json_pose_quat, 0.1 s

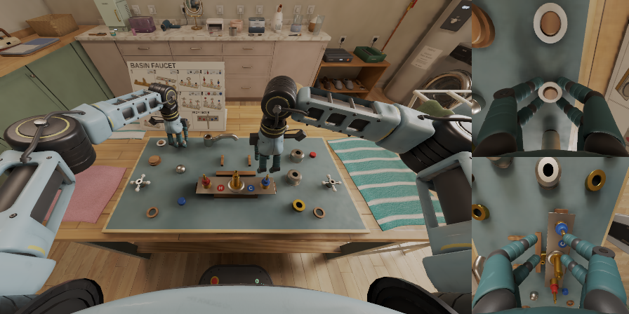R 423 -90 140, 0 0 -100, -100 -6 1, 36, tips 18 -26 131, 19 26 131, -19 24 130, -19 -25 130. L 614 238 39, 0 0 -100, 100 -2 0, 18, tips 19 17 131, 19 -18 131, -19 -18 131, -19 18 131. Base. Head 0 51. Camera 130 0 536, 63 0 -78, 0 -100 0
{"right": {"position": [0.423, -0.090, 0.140], "rotation": [0.002, 0.729, -0.684, -0.001], "gripper": 0.036, "thumb": [0.018, -0.026, 0.131], "index": [0.019, 0.026, 0.131], "middle": [-0.019, 0.024, 0.130], "ring": [-0.019, -0.025, 0.130]}, "left": {"position": [0.614, 0.238, 0.039], "rotation": [0.001, -0.714, -0.700, 0.001], "gripper": 0.018, "thumb": [0.019, 0.017, 0.131], "index": [0.019, -0.018, 0.131], "middle": [-0.019, -0.018, 0.131], "ring": [-0.019, 0.018, 0.131]}, "base": [0.000, 0.000, 0.000], "head": [-0.004, 0.892]}

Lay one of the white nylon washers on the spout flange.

{"right": {"position": [0.469, -0.099, 0.158], "rotation": [0.003, 0.866, -0.501, -0.001], "gripper": 0.039, "thumb": [0.018, -0.027, 0.131], "index": [0.019, 0.027, 0.131], "middle": [-0.019, 0.027, 0.131], "ring": [-0.019, -0.028, 0.131]}, "left": {"position": [0.615, 0.238, 0.039], "gripper": 0.000, "thumb": [0.019, 0.012, 0.129], "index": [0.019, -0.011, 0.129], "middle": [-0.019, -0.011, 0.129], "ring": [-0.019, 0.010, 0.129]}}
